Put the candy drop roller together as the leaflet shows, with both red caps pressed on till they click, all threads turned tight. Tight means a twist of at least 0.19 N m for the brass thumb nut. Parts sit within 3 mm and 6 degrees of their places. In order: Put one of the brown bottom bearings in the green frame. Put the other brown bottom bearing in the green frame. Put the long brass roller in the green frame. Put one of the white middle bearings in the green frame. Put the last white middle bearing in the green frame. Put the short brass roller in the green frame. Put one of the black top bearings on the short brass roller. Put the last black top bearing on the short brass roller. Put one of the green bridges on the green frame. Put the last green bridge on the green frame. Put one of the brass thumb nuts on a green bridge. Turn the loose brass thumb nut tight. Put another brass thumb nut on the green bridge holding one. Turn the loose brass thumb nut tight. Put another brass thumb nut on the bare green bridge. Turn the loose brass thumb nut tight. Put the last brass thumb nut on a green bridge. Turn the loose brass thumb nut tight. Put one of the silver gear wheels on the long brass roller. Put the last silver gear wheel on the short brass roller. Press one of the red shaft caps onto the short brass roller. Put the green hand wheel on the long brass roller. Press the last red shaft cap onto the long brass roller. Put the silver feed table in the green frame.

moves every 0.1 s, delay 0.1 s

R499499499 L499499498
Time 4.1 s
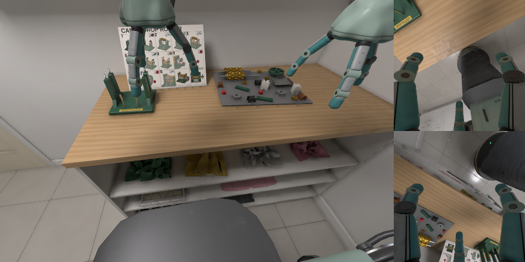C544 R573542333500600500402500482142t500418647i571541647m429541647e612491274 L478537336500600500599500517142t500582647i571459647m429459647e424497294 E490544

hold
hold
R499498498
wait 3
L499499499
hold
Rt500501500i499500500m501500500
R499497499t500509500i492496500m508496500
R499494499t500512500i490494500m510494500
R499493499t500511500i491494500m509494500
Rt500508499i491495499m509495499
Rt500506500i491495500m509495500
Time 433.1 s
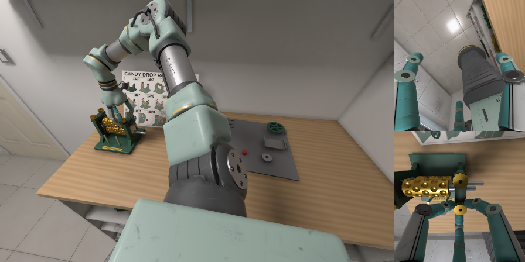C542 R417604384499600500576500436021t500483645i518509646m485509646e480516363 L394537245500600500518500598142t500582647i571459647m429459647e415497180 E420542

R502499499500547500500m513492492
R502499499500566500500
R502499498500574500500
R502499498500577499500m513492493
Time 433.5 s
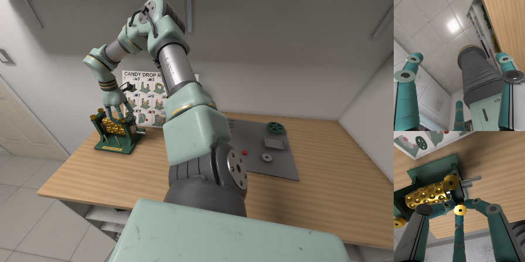C542 R417604384499600500546500411019t500483645i517509646m485508645e479515362 L394537245500600500518500598142t500582647i571459647m429459647e415497180 E420542

R502498498500577499500
R502498498500577499500e487495492
R502499498500577500500
R501499498500577500500
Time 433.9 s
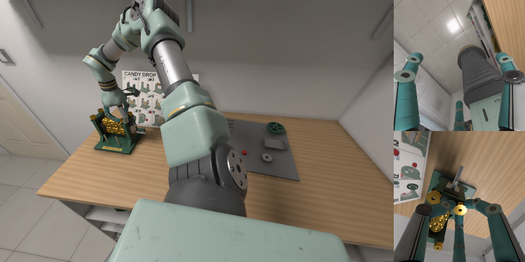C542 R418604384500600500464500407019t500483645i517509646m485508645e475512359 L394537245500600500518500598142t500582647i571459647m429459647e415497180 E420542

R501498498500577500500
R501498497500577500500
R501498498500577500500
R501498498500577500500
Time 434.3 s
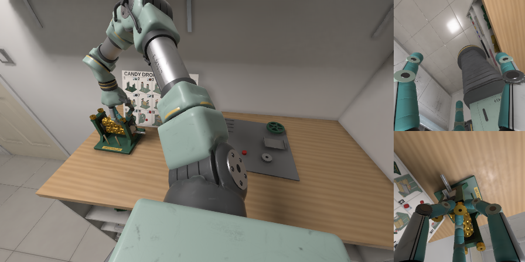C542 R418604384501600500406501466019t500483645i517509646m485508645e472509356 L394537245500600500518500598142t500582647i571459647m429459647e415497180 E420542

R501499498500573500500
R501498498500554500500
hold
hold
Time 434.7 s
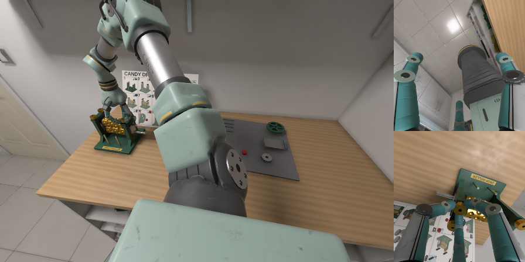C542 R418604384501600499412501548019t500483645i517509646m485508645e467506351 L394537245500600500518500598142t500582647i571459647m429459647e415497181 E420542

hold
hold
hold
hold
R500499499t500505498i493497497m507497497
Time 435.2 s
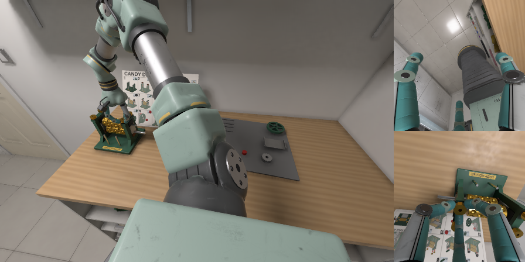C542 R418604384501600499415501552019t500483645i517509646m485508645e467505351 L394537246500600500518500598142t500582647i571459647m429459647e415497181 E420542

R500499499500498501500t500501500i500500501m501500500
Rt500499500i501501500m499501500
R500499499500493501500t500497500i502501500m498501500e502505505
R501499498500473500500i503502499m498502499
R501499498501450500500m498501500
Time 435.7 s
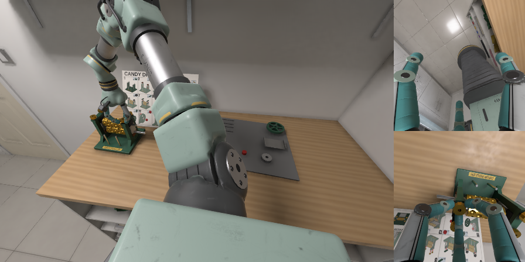C542 R418604384500600499413501549024t500480646i518510646m483509646e467506352 L394537246500600500518500598142t500582647i571459647m429459647e415497181 E420542

R502498499501431500500i501501500m499501500
R502498499501423500500
R502497499500421500500t500499500m499501500
R501497498500420500500t500498501i501501501m498502501
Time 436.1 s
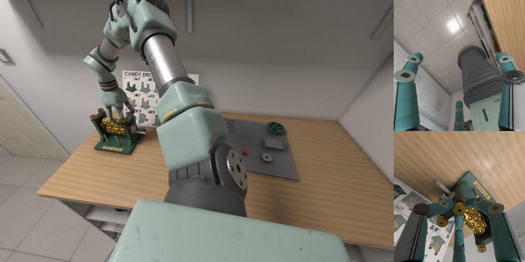C542 R418604384500600500402500479027t500479646i520511646m481510646e471508355 L394537246500600500518500598142t500582647i571459647m429459647e415497180 E420542

R501498498500420500500t500497501
R501498498500420500500
R501498498500420500500m499501500
R501498498500420501500t500499500m499501500
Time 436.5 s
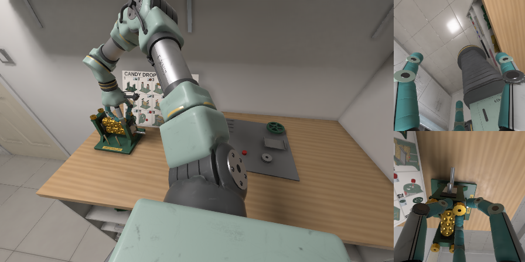C542 R418604384501600500455500411031t500476647i521512647m480511646e475511358 L394537245500600500518500598142t500582647i571459647m429459647e415497180 E420542

R501498498500420501500
R502498499500420501500
R502498499501420500500e506513508
R501498499501420500500
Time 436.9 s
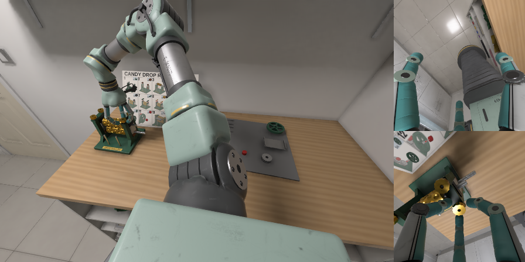C542 R418604384500600500541500409032t500476647i521512647m479512646e478514361 L394537245500600500518500598142t500582647i571459647m429459647e415497180 E420542

R501498498501420501500
R501498499500420501500
R502498498500420500500
R501497499500420500500
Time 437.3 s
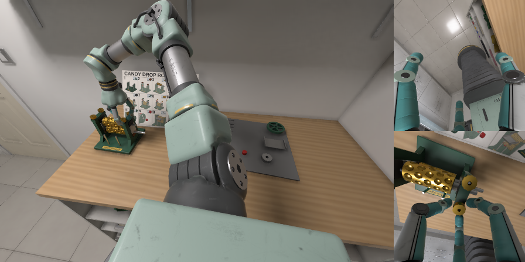C542 R418604384499600500599501485032t500476647i521512647m479512646e481517364 L394537245500600500518500598142t500582647i571459647m429459647e415497180 E420542

R501498499500420500500
R501498499500420500500
R501498498500420501500
R502498498500420501500
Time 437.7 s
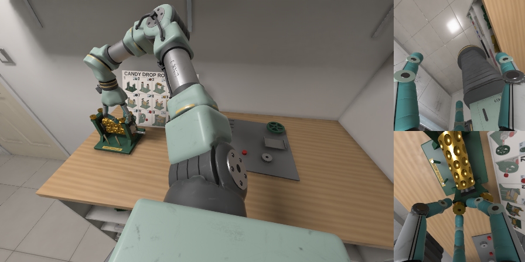C542 R418604384499600499581501558032t500476647i521512647m479512646e482519365 L394537245500600500518500598142t500582647i571459647m429459647e415497180 E420542

R501497498500420501500
R501497499500420501500
R501498499501420500500
R501498499501424500500t500504500i496498500m503498500
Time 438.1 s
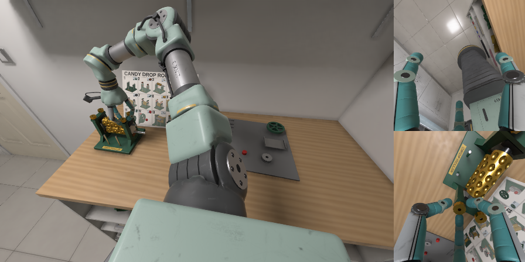C542 R418603384499600499506501600032t500476647i521512647m479512646e482520365 L394537245500600500518500598142t500582647i571459647m429459647e415497180 E420542

R501498498501445500500t500511500i491495500m510494500
R501498498500470500500t500504499i494497498m505497498e498505502
R502498498500491500500t500502500i498499500m502499500
R502499499500504500500t500505498i494496497m506497497
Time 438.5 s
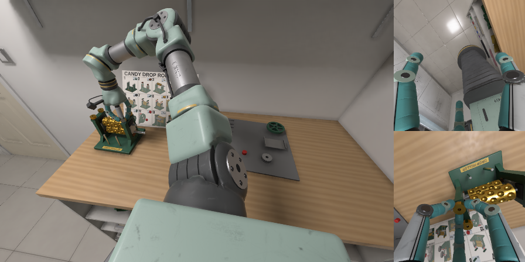C542 R418603384500600499450501587023t500481647i516510647m483510647e482521366 L394537245500600500518500598142t500582647i571459647m429459647e415497181 E420542

R501498499500527500500t500511496i487491494m513493494
R501498498500550500500t500513494i485490491m516492492
R501498498500569500500i485491492m514492493
R501498498500577500500
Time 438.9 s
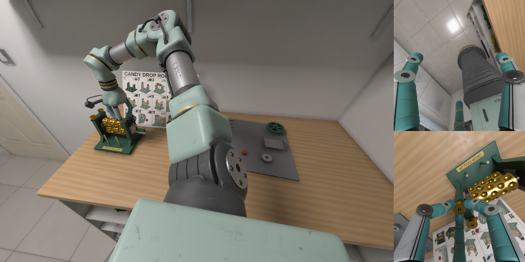C542 R418604384500600499489501599019t500483646i516509646m485509646e482521366 L394537245500600500518500598142t500582647i571459647m429459647e415497180 E420542

R501498499500579500500t500513494i483491490m515491491
R501498499500580500500t500514493i481489489m517490490e496499498
R501498499500580500500t500516492i479488487m519489489
R501498499500581500500
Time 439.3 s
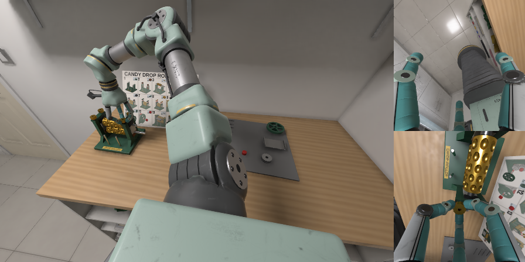C542 R418604384499600499561501579019t500483646i515509646m485509646e482520365 L394537245500600500518500598142t500582647i571459647m429459647e415497180 E420542

R501498499500581500500
R501498499500581500500
R501498499500580500500
R501498499500580500500
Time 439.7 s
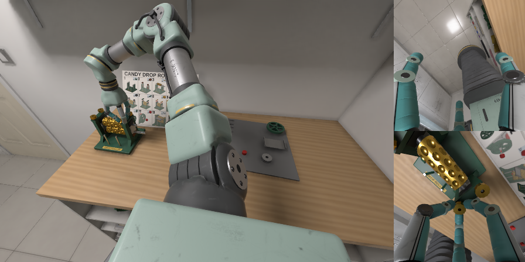C542 R418604384499600500600501502019t500483646i515509646m485508646e482518364 L394537246500600500518500598142t500582647i571459647m429459647e415497181 E420542

R502498499500580499500
R502497499500580499500e491496495
R502498499500580499500
R502498499500580500500
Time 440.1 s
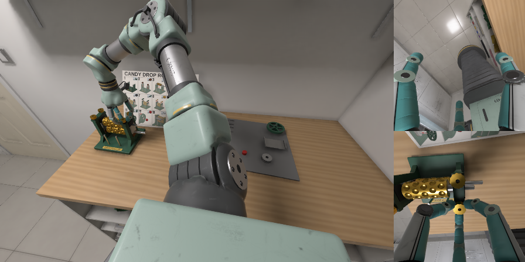C542 R418604384500600500565500424019t500483646i515509646m485508646e480515363 L394537246500600500518500598142t500582647i571459647m429459647e415497181 E420542

R502498499500581500500
R502497499500581500500
R502498498500581500500
R502498498500580500500
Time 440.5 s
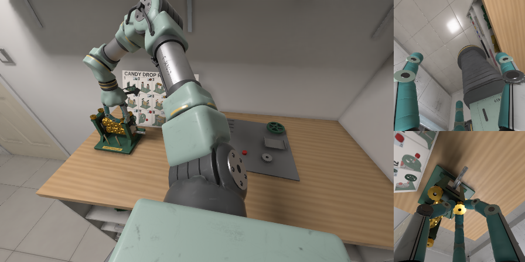C542 R418604384500600500481500402019t500483646i515509646m485509646e478513361 L394537245500600500518500598142t500582647i571459647m429459647e415497180 E420542

R502498498500580500500
R502497498500580500500
R502497498499580500500
R501498498499580500500e484495490
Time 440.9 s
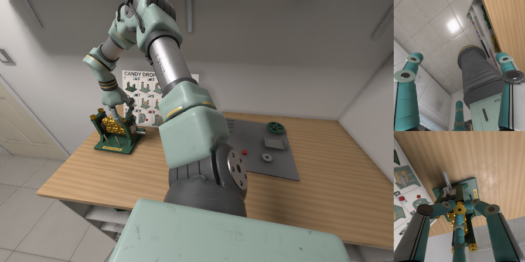C542 R418604384500600500412500453019t500483646i515509646m485509646e474510357 L394537245500600500518500598142t500582647i571459647m429459647e415497180 E420542

R501498498499580500500
R501498498500576500500
R501497498500555500500
R501497498500531500500
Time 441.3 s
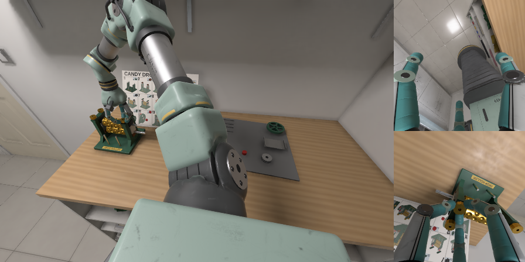C542 R418604384500600499407500537019t500483646i516509646m485509646e470507353 L394537245500600500518500598142t500582647i571459647m429459647e415497180 E420542

R501497498500512500500
Rt500511495i485491492m513494493
hold
hold
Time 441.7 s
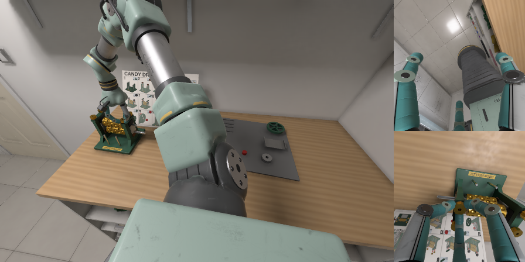C542 R418604384500600499415501553019t500483646i516509647m485509646e468506352 L394537245500600500518500598142t500582647i571459647m429459647e415497180 E420542

R501498498500499500500t500506498i492495496m507496497
R501498498500498500500t500500499i499500500m500499500
R501498498500497500500t500499500i501501500m499500500
R501498498500493500500t500498500i502501500m498501500
R501498499500473500500t500497500i503501500m498502500
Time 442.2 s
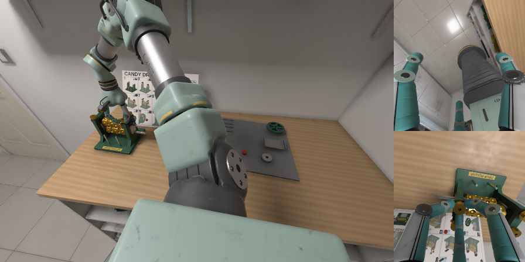C542 R418604384500600499414501551023t500481646i517510647m483510647e468506352 L394537245500600500518500598142t500582647i571459647m429459647e415497180 E420542

R501498499500450500500t500495500i504502500m497502500
R501498499500431500500m497502500
R502498499501423501500
R502498499501421501500e512513514
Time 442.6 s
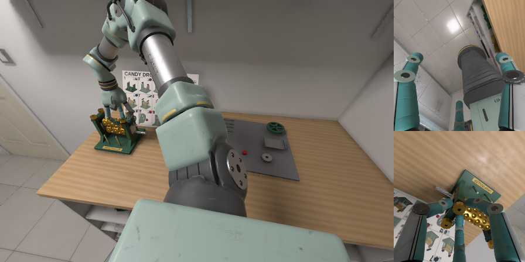C542 R418604384501600499400501501031t500476647i521512647m480512647e471507354 L394537246500600500518500598142t500582647i571459647m429459647e415497181 E420542

R501498499501420501500
R501499498500420500500
R501499498500420500500
R501499498500420500500
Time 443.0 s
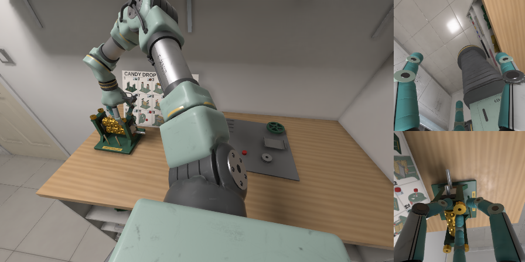C542 R418604384500600500436500423033t500476647i521512647m479512647e475511358 L394537245500600500518500598142t500582647i571459647m429459647e415497180 E420542

R501498498501420500500
R501498499501420500500
R502498499501420500500
R502498499500420501500
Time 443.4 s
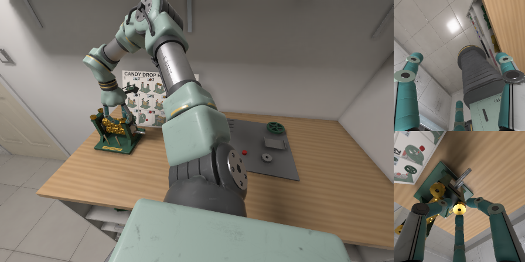C542 R418604384500600500519500402033t500476647i521512647m479512647e478513361 L394537245500600500518500598142t500582647i571459647m429459647e415497180 E420542

R502499498500420501500
R501498498500420501500
R501498498500420500500
R501498499501420500500e501510505
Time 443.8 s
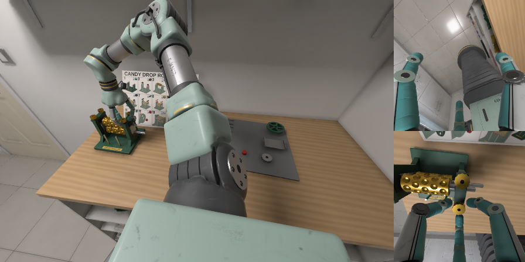C542 R418604384499600500588501453033t500476647i521512647m479512647e480516363 L394537245500600500518500598142t500582647i571459647m429459647e415497180 E420542

R501498499501420500500
R501498499500420501500
R502498498500420500500
R501498499500420500500
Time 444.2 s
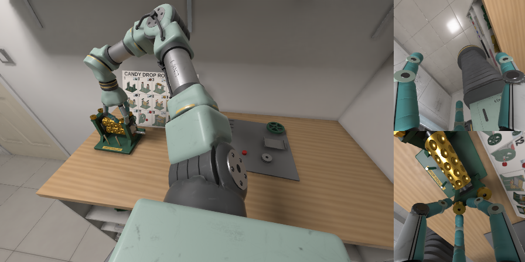C542 R418604384499600499592501539033t500476647i521512647m479512647e482518365 L394537245500600500518500598142t500582647i571459647m429459647e415497180 E420542

R501498498500420500500
R501498498500420501500
R501498499500420501500
R502499499500419501500e499508503
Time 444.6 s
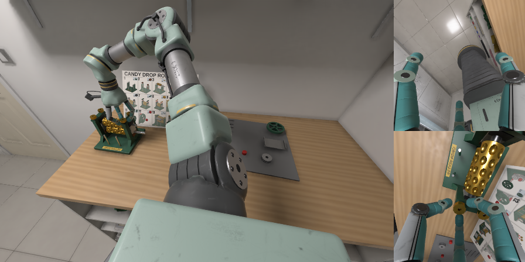C542 R418604384500600499528501596033t500476647i521512647m479512647e482520365 L394537245500600500518500598142t500582647i571459647m429459647e415497180 E420542

R501498499500424500500t500504500i496498500m504498500
R501498498500445500500t500511500i490494500m510494500
R501498499t500504499i494496498m506497498
R501498498500491500500t500502500i497498500m502498500
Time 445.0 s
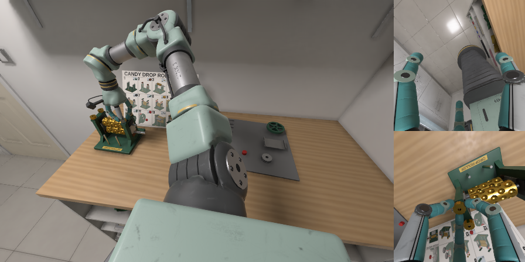C542 R418604384500600499453501588022t500482647i517510648m484510647e483521366 L394537245500600500518500598142t500582647i571459647m429459647e415497180 E420542

R502499498500504500500t500505498i493495497m506497497
R502498498500527500500t500512495i486491492m514492493
R502498498500550500500t500517492i479487487m521488488
R501498498500569500500t500517492i479487487m520487488
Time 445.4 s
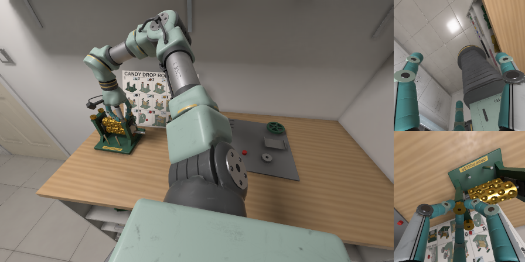C542 R418604384500600499462501592020t500482646i516509647m485510646e483521366 L394537245500600500518500598142t500582647i571459647m429459647e415497180 E420542

R501498498500577500500e496499499
R501498498500580500500m518487488
R501498498500580500500
R501498499500580500500
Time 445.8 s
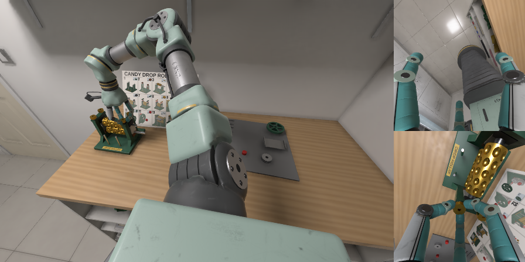C542 R418604384499600499543502590019t500483646i515509647m486510646e483521366 L394537245500600500518500598142t500582647i571459647m429459647e415497180 E420542

R501498499500580499500
R501498499500580499500e494497496
R501498499500581499500m517486488
R501498499500580500500
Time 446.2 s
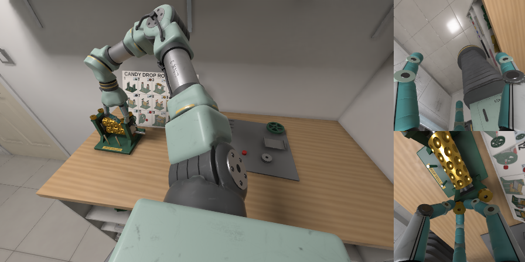C542 R418604384499600499597501524019t500483646i515509647m486510646e482519365 L394537245500600500518500598142t500582647i571459647m429459647e415497180 E420542

R501498499500580500500
R501498499500580500500
R501498499500581500500
R501498499500581499500e491496495
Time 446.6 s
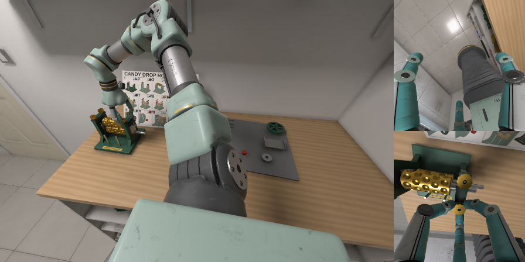C542 R418604384499600500580501440019t500483646i515509647m486509646e480517363 L394537246500600500518500598142t500582647i571459647m429459647e415497181 E420542

R501498499500580499500
R501498499500580499500
R501498499500580500500
R501498499500580500500
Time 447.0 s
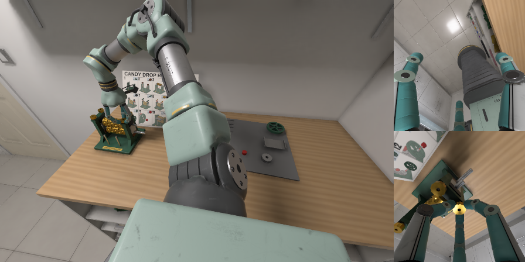C542 R418604384500600500504500400019t500483646i515509647m486509646e479515362 L394537246500600500518500598142t500582647i571459647m429459647e415497181 E420542

R502498499500580500500
R502498499500580500500
R502498499500581500500i480486487m517485488
R502498499500581500500
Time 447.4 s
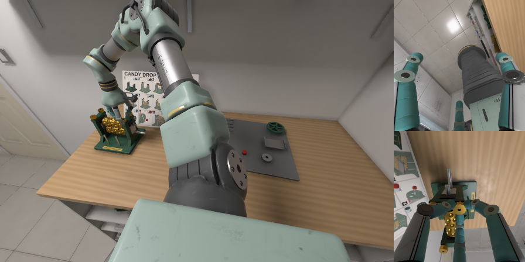C542 R418604384500600500425500434019t500483646i515509647m486509646e476511359 L394537246500600500518500598142t500582647i571459647m429459647e415497181 E420542

R502498499500580500500e485494490
R502498499499580500500
R502498499499576500500
R502497499500556500500
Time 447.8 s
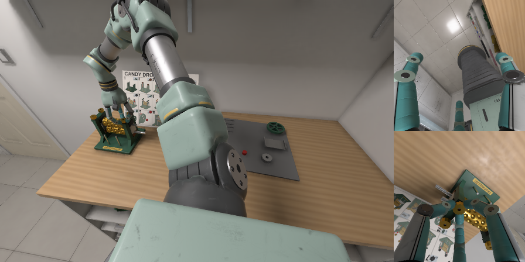C542 R418604384500600499404500528019t500483646i515509647m486509646e471508355 L394537246500600500518500598142t500582647i571459647m429459647e415497181 E420542

hold
hold
R502498498500503500500
hold
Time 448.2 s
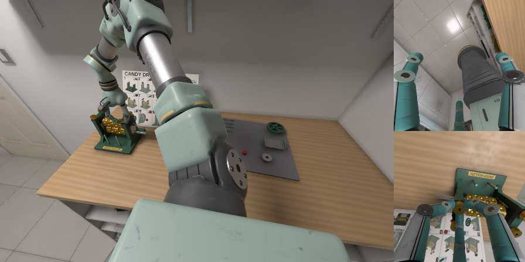C542 R418604384500600499415500552019t500483647i515509647m486509646e469506353 L394537246500600500518500598142t500582647i571459647m429459647e416497180 E420542

hold
hold
R502497498500499500500t500509496i490493494m509492495
R502497498500498500500t500499500i499500500m501500500
R502497498500497500500t500498500i501501500m499501500
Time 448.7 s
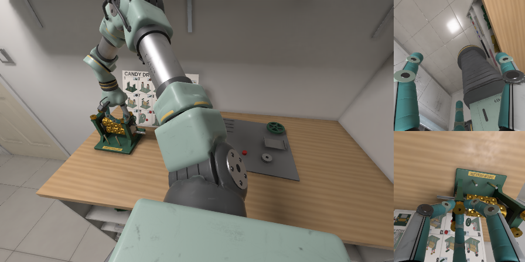C542 R418604384500600499415501553020t500482647i516509647m485509646e469506353 L394537245500600500518500598142t500582647i571459647m429459647e415497180 E420542

R501498498500493500500t500497500i502501500m498501500
R501498498500473500500t500497499i503501499m497501499
R501498499500450500500t500495500i505502499m495502499
R501498499500431501500m496502500
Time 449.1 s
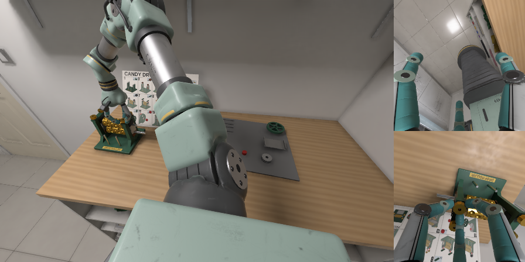C542 R418604384501600499408501539026t500479646i518511647m483511646e469507353 L394537245500600500518500598142t500582647i571459647m429459647e415497180 E420542

R501498499500423501500i502501500
R501499499500421501500
R501499498501420500500m499500500
R501498498501420500500
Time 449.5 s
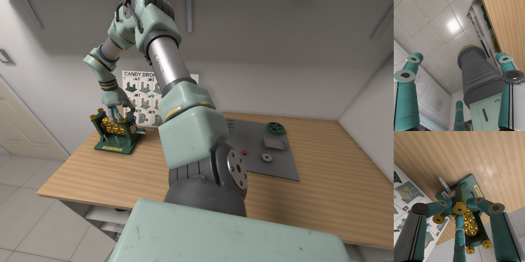C542 R418604384500600499409500458033t500476647i521512647m479513646e474510357 L394537246500600500518500598142t500582647i571459647m429459647e415497180 E420542

R501498498501420500500
R501498498500420500500e508514510
R501498498500420500500
R502499499500420501500
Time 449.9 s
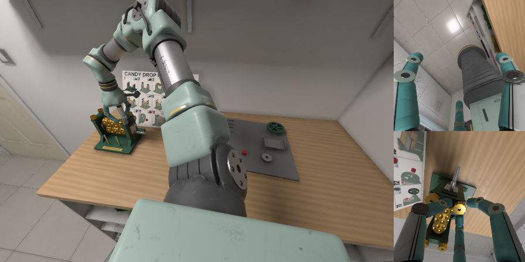C542 R418604384500600500475500403033t500475647i521512647m479513646e477512360 L394537245500600500518500598142t500582647i571459647m429459647e415497180 E420542

R502498499500420501500
R502498499500420501500
R501498498501420500500
R501498498501420500500
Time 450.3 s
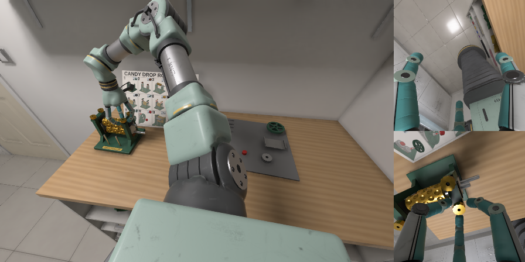C542 R418604384499600500560500420033t500475647i521512647m479513646e480516363 L394537245500600500518500598142t500582647i571459647m429459647e415497180 E420542

R501499498501420500500
R501498499500420500500
R501498499500420501500
R502498499500420501500
